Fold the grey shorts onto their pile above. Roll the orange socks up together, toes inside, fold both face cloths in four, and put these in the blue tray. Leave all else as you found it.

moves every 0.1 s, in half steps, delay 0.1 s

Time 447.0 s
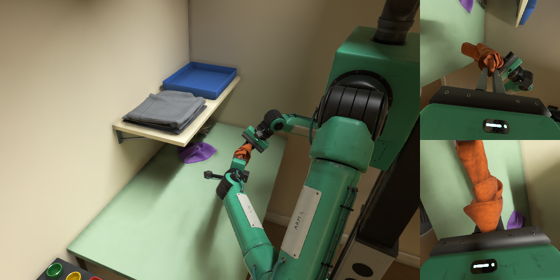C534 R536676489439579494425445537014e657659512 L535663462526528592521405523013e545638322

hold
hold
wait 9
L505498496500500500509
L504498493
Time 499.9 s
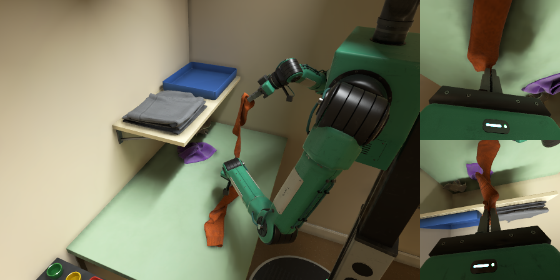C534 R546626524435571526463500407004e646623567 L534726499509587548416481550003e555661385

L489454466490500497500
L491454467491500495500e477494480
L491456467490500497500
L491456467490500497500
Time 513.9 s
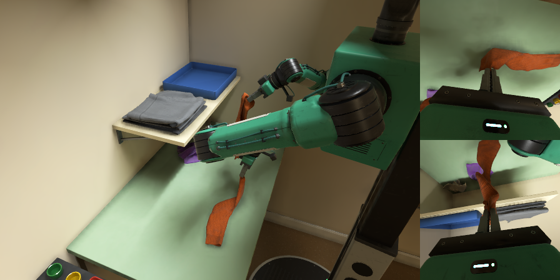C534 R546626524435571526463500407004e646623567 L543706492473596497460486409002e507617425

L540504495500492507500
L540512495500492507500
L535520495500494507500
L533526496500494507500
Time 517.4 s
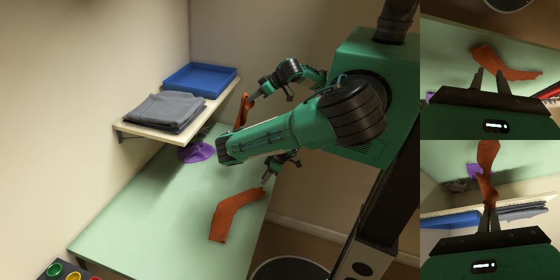C534 R546626524435571526463500407004e645623567 L566709486460591494474482405030e521626433

L461458443505504499500
L458462441505504499500
L456466440505504499500
L457470438505504499500
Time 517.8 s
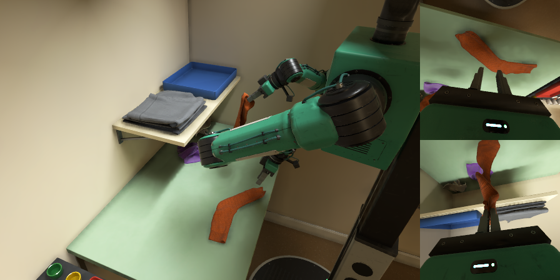C534 R546626524435571526463500407004e646623567 L557699475461592500471488405030e508620422

L457472438505504499500
L457474438505504499500e451470428
L455474437505504499500
L454476436505504499500
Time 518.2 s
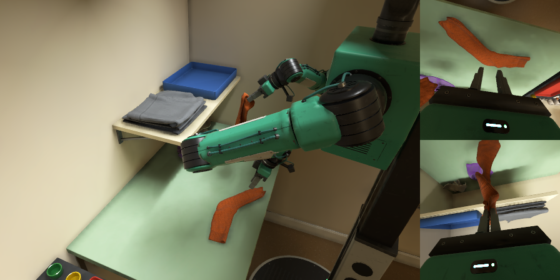C534 R546626524435571526463500407004e646623567 L548693462463593506467493406030e497614408

L455476437505504499500
L455478437505504499500
L455478437507504500500
L455478437507504500500
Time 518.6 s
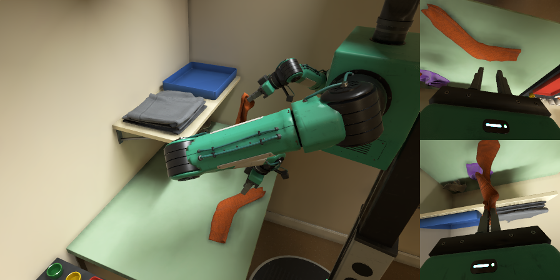C534 R546626524435571526463500407004e646623567 L538688449464593511464497407030e488605391

L455476437506504497500
L454478439505506499500
L454478439507506500500e497454390
L455480437507506500500e514468367
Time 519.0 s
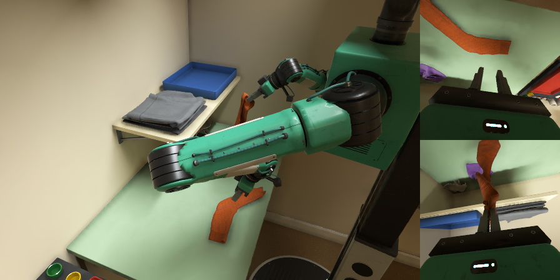C534 R546626524435571526463500407004e646622567 L528683436466593517461502408030e484595371

L455480437505506499500e531476354
L457480438505506499500e553490344
L455482437507506500500e573496341
L454482436507506500500e569474364
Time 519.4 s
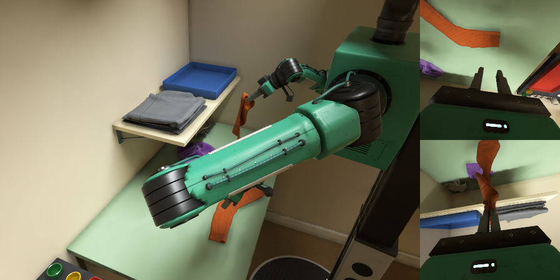C534 R546626523435571526463500407004e646622567 L518679424468592523457507410030e490590340

L453482438507506500500
L453484441507506500500
L454486439507504500500
L454486439507504500500
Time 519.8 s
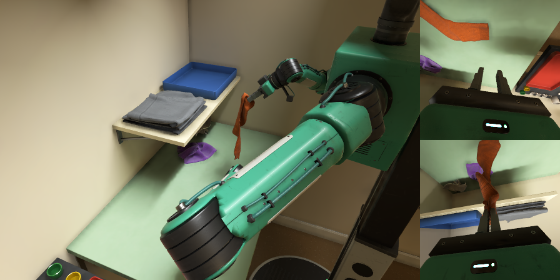C534 R546626523435571526463501407004e646623567 L508676410470591529453512413030e503582316

L453488438505506499500
L456490440505506499500
L465494452504504500500
L479496469
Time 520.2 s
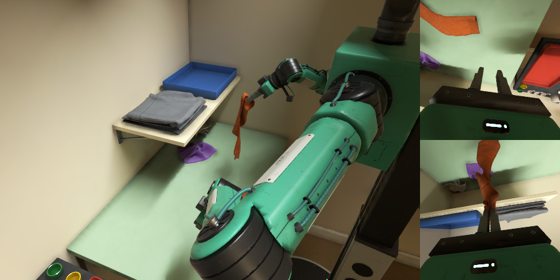C534 R546626523435571526463501407004e646623567 L498674397472590534449516415030e516571302

L489496487502502501500
hold
L502498501500500500500
hold
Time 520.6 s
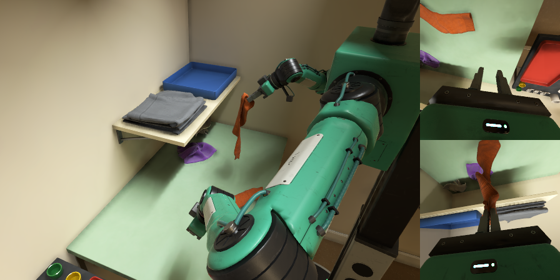C534 R546626523435571526463501407004e646623567 L494673393472589536448518416030e519569299

hold
hold
hold
L503498502
L505498503
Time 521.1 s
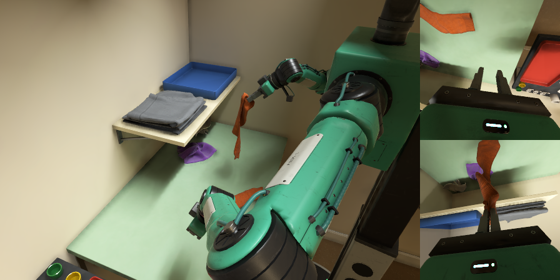C534 R546626523435571526463501407004e646623567 L494673393472589536448518416030e519569299

hold
hold
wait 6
R503498502
hold
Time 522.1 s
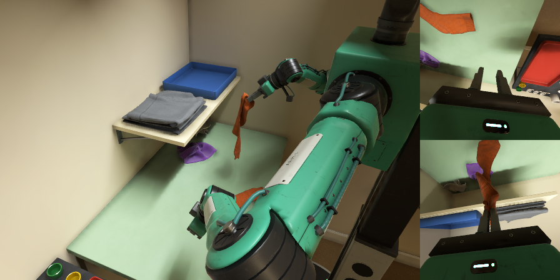C534 R546626523435571526463501407004e646623567 L495673393472589536448517416030e519569299

hold
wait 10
R503500495498498496500
R504502489493496492500
R505506480488494484500
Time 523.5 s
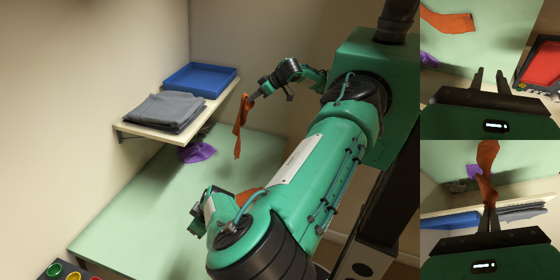C534 R546626523436573525464500407004e645622567 L495673393472589536448517416030e519569299

R507508476486492480500
R509510473485492478500
R512510472485492478500
R514510471487490479500
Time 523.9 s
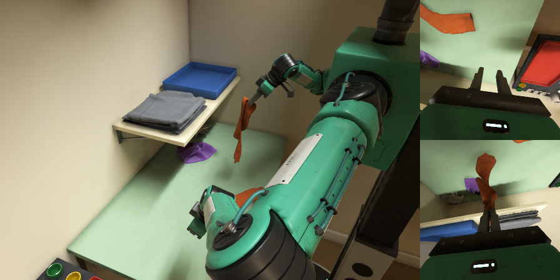C534 R547628518446583514469496405004e640623566 L494673393472589536448517416030e519569299

R517510471487488479500
R521512468487488479500
R525514468489486480500
R527514469490486481500e486486508
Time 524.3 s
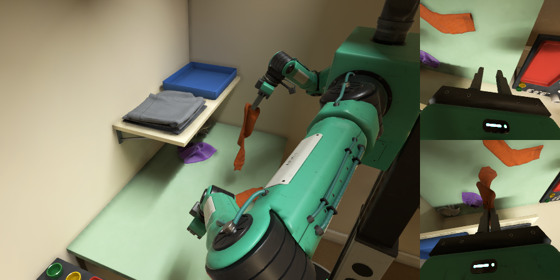C534 R550631511459591502476491403004e635624565 L495673393472589536448517416030e519569299

R530512469490486481500e486470520
R530512469489484480500e485466522
R530512469489484480500e486472517
R530510469492484482500e483482509
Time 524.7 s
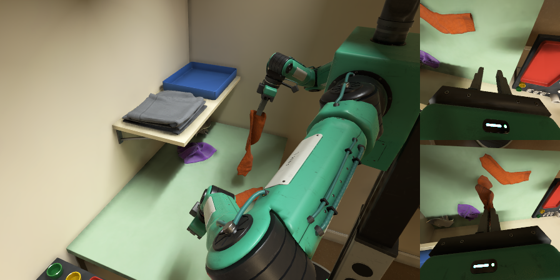C534 R556634504474596491485487402004e632619568 L495673393473589536448517416030e519569299

R530508469494484483500e483484509
R532508468495482485500e483480509
R531508470496482486500e484488504
R526506476497486489500
